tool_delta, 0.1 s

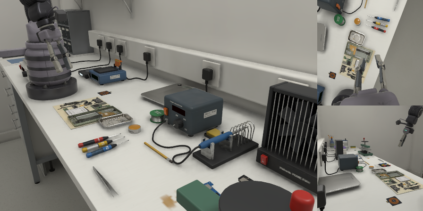R -276 172 753, 30 95 -12, -38 1 -92, 28. Camera 368, -1 37 93, 100 2 0

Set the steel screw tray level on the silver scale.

R499492524505502519489
